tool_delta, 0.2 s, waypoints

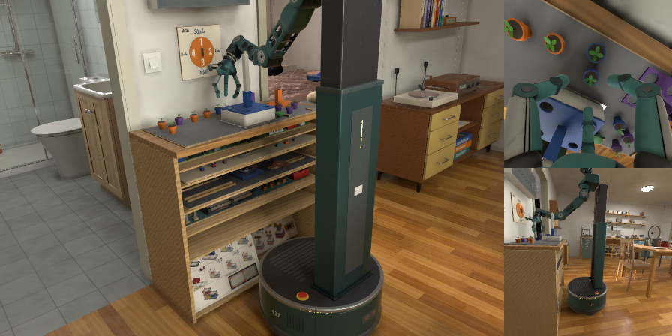R -139 379 1937, -9 99 -8, 80 12 58, 68, tips 0 -42 153, 36 21 152, -36 21 152. Base. Camera 1307, -2 37 93, 100 4 0

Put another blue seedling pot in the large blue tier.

R500501513500501499500t500500500i500500500m500500500 B500500500
